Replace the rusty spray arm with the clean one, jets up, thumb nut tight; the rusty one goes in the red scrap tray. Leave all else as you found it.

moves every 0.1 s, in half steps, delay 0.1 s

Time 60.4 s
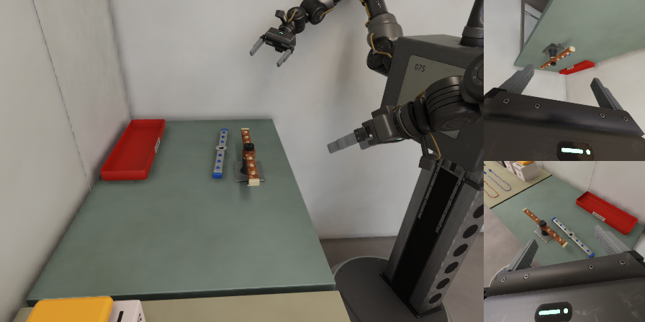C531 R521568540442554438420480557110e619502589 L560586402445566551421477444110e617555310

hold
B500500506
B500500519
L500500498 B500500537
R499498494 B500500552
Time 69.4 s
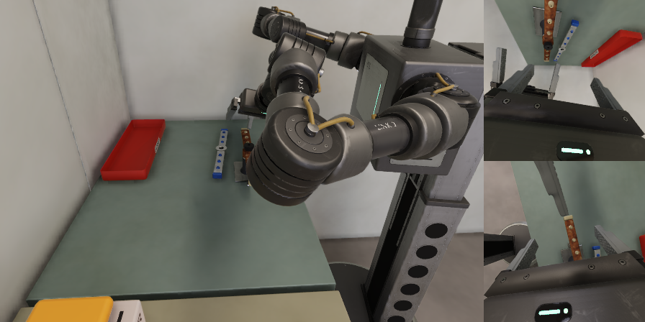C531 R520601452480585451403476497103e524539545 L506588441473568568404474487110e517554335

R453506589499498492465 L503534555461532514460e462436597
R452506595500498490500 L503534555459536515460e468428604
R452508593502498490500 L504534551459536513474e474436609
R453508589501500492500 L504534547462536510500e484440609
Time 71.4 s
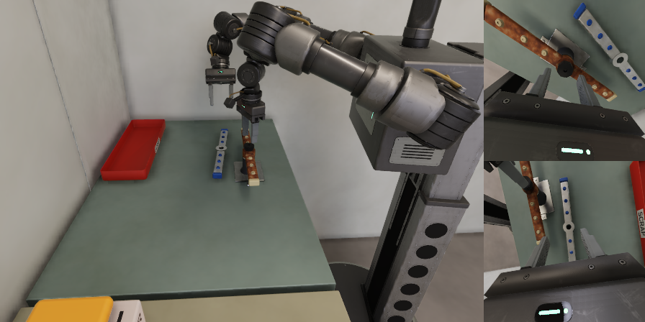C531 R482607522503587451400500493061e540541575 L508620479499600500455500590051e513530421

L500516500
L498530502
L497536504
L500534502
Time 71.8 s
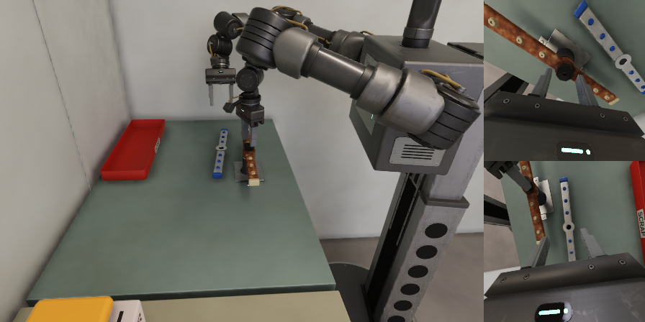C531 R482606522503587452400500493061e540541575 L507624479500600500455500590047e513532421

L502526500
L502516500
hold
hold
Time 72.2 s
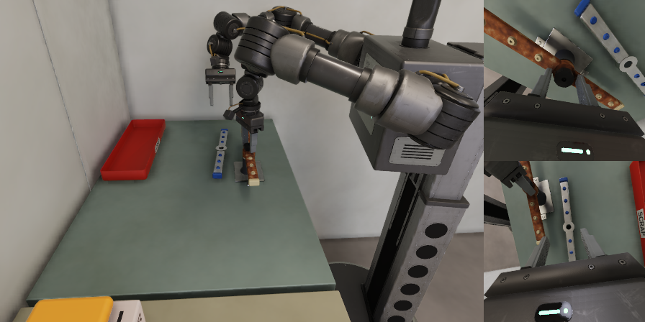C531 R482607522503587452400500493061e540541575 L507629480500600500455500590047e512536422

hold
L500500498500500500460
L500500498500500500460
L500500500500500500460
L500500500500500500469
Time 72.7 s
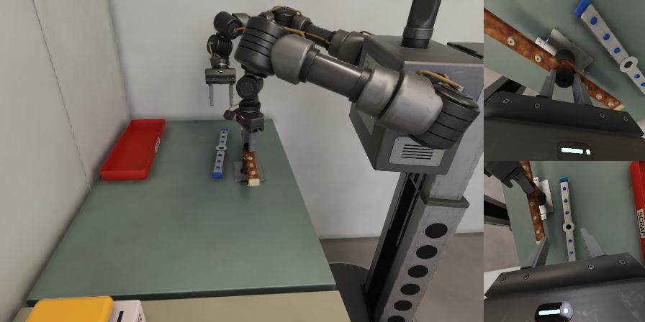C531 R482607522503587452400500493061e540541575 L507629479500600500455500590031e512536422

hold
hold
L500500500500476500500
L500500500498434500500
L500500500498404500500
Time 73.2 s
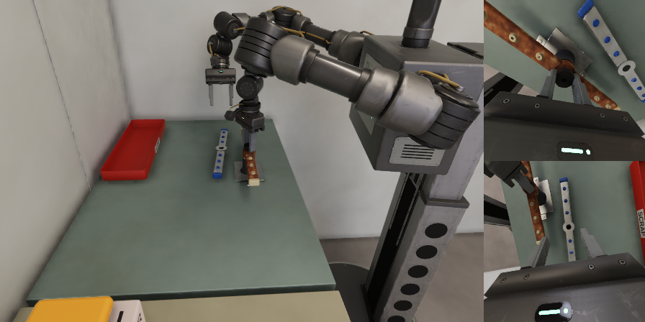C531 R482607522503587452400500493061e540541575 L507629479500600500444500583030e511537422

L500500500500394500500e498506500
L500498500498396500500
L500498500498398500500e502496502
L500498500500396500500
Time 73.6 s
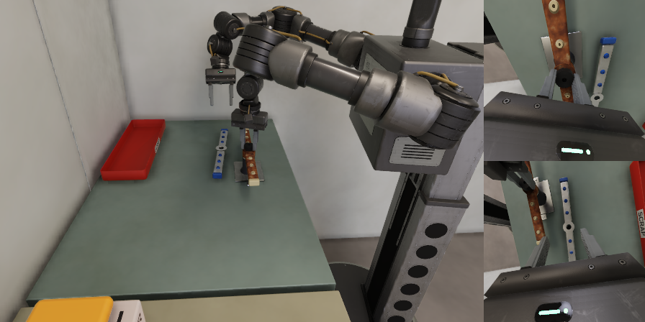C531 R482606522503587452400500493061e540540575 L507629479500600500401500510030e511539422

L500498500498396500500e502498502
R500500500 L500498500498398498500e502498502
L500498500498398498500e504492503
L500498500498394500500
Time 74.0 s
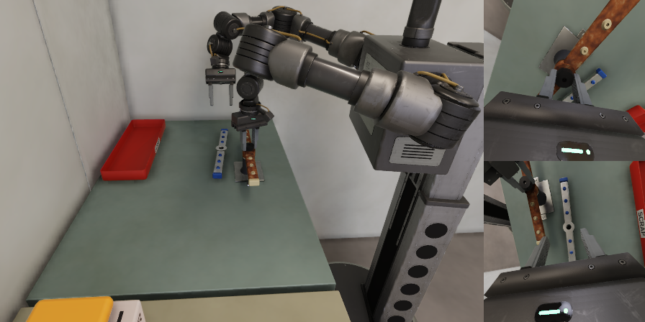C531 R482606522503587452400500493061e540540575 L507629479500600500422500437030e511539422

L500498500500396498500e502496502
L500498500500396498500
L500498500498396498500e500500500
L500498500500396498500e500500500
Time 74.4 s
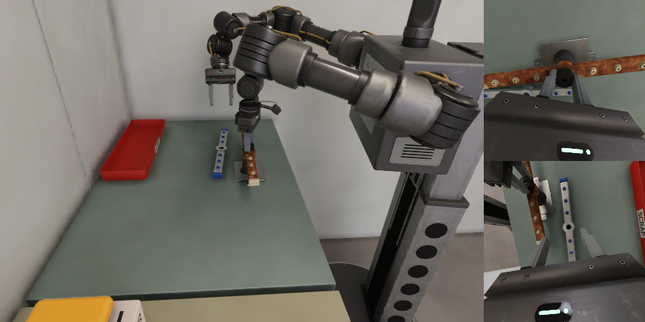C531 R482606522503587452400500493061e540540575 L507629479500600500480500402030e511539422

L500498500500396498500e502496502
L500498500500398498500e500500500
L500498500500396498500e500496498
L500498500500396498500
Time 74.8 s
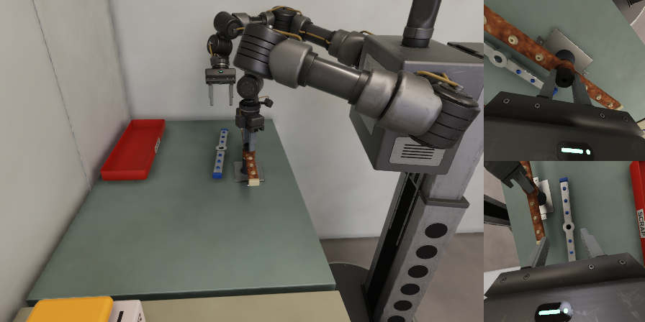C531 R482607522503587452400500493061e540540575 L507629479500600500555500417030e511539422

L500498500500396500500e500498498
L500496500500394500500e500496498
L500496500500396500500e500494498
L500496500500398500500e500496498
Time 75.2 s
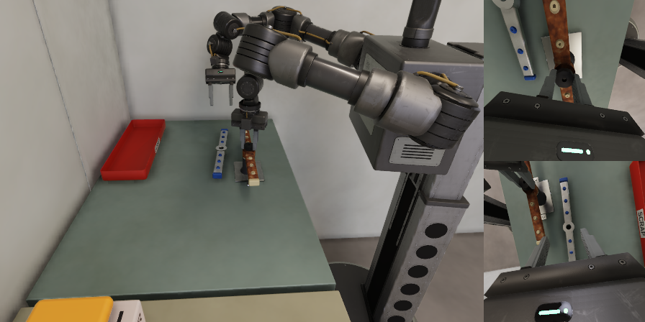C531 R482606522503587452400500493061e540540575 L507629479500600500600500491030e511539422

L500496500500398500500e502494500
L500496500500396500500e500498498
L500496500500396500500
L500496500500418500500
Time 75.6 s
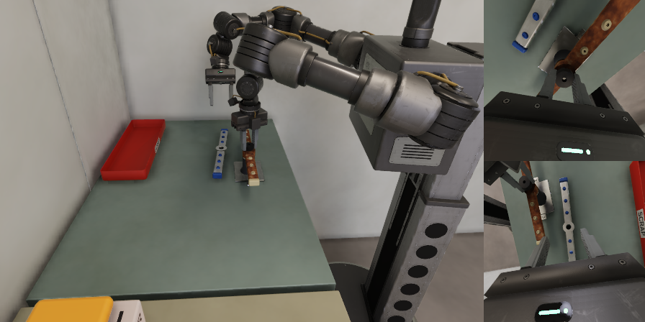C531 R482607522503587452400500493061e540541575 L507629479500600500577500564030e510540422

L500496500500462500500
hold
hold
L500500500
hold
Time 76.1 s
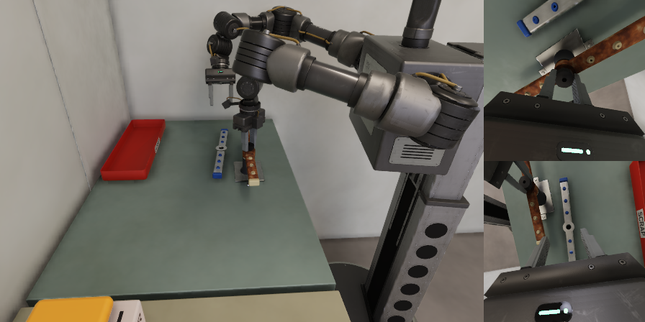C531 R482606522503587452400500493061e540540575 L507629479500600500565500576030e510542422

hold
hold
L500500500500500500516
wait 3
L502500500500502500500
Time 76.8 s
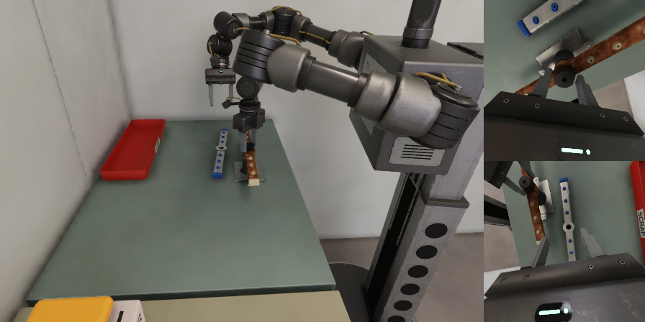C531 R482607522503587452400500493061e540541575 L507629480500600500565500576046e510542422

L502498498500534500500e506480501
L500496498500576500500
L500496500500600500500
L500498500502604500500e509474506
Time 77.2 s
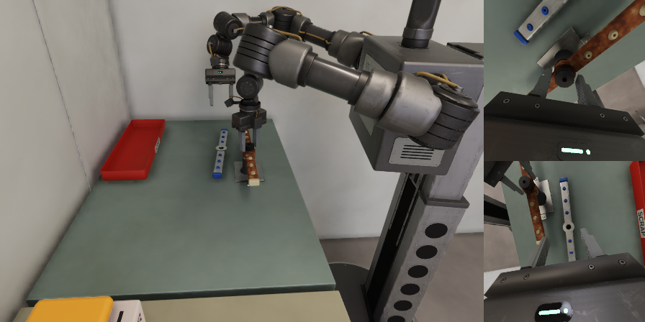C531 R482607522503587452400500493061e540541575 L507629479500600500589500546046e512537423

L500500500500602500500
L500500500500602500500
L500502500500604498500e513474508
L500502498500604500500
